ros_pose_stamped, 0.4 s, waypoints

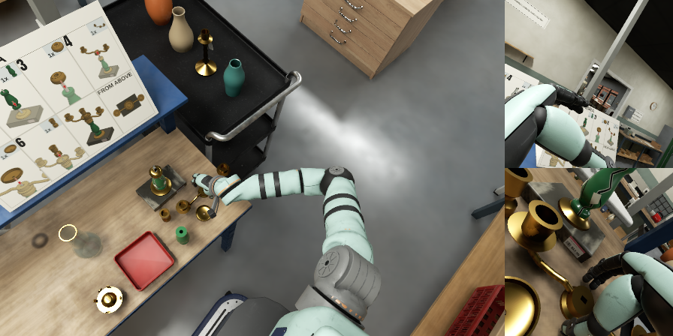R 463 -314 878, 3 -2 -100, 100 -9 3, 52, tips 13 7 105, 20 71 106, 5 71 105. L 432 228 1434, -3 -100 -6, -96 4 -27, 81, tips 13 10 103, 18 -89 104, 3 -89 105. Base. Camera 188 -22 1952, 17 -39 -91, -80 -59 11
right_pose: {position: {x: 0.4633, y: -0.3140, z: 0.8778}, orientation: {x: 0.738, y: 0.675, z: 0.005, w: 0.019}}
right_gripper: {position: 0.0517}
right_thumb: {thumb_x: 0.0126, thumb_y: 0.0069, thumb_z: 0.1047}
right_index: {index_x: 0.0199, index_y: 0.0714, index_z: 0.1057}
right_middle: {middle_x: 0.0054, middle_y: 0.0711, middle_z: 0.1054}
left_pose: {position: {x: 0.4321, y: 0.2282, z: 1.4342}, orientation: {x: 0.432, y: -0.587, z: 0.540, w: 0.420}}
left_gripper: {position: 0.0806}
left_thumb: {thumb_x: 0.0127, thumb_y: 0.0103, thumb_z: 0.1033}
left_index: {index_x: 0.0178, index_y: -0.0890, index_z: 0.1043}
left_middle: {middle_x: 0.0034, middle_y: -0.0895, middle_z: 0.1053}
base: {forward: 0.0000, left: 0.0000, turn_left: 0.000}

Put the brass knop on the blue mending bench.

right_pose: {position: {x: 0.5090, y: -0.2881, z: 1.0292}, orientation: {x: 0.815, y: 0.570, z: 0.096, w: -0.046}}
right_thumb: {thumb_x: 0.0125, thumb_y: 0.0070, thumb_z: 0.1047}
right_index: {index_x: 0.0203, index_y: 0.0719, index_z: 0.1057}
right_middle: {middle_x: 0.0054, middle_y: 0.0713, middle_z: 0.1055}
left_pose: {position: {x: 0.4321, y: 0.2283, z: 1.4341}, orientation: {x: 0.433, y: -0.587, z: 0.540, w: 0.420}}
base: {forward: -0.0001, left: -0.0001, turn_left: 0.000}
